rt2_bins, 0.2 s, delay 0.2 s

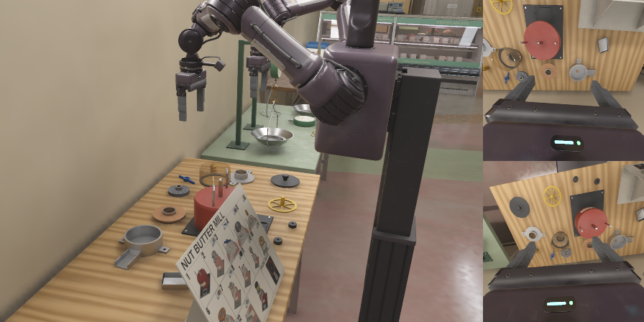R 388 -222 456, 0 0 -100, 0 100 0, 110. L 510 56 434, 0 0 -100, 0 100 0, 110. Base. Camera -37 1193 780, 30 -88 -37, -94 -33 3

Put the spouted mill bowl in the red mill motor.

0 127 128 128 128 128 128 0 127 129 128 128 128 128 0 158 114 146
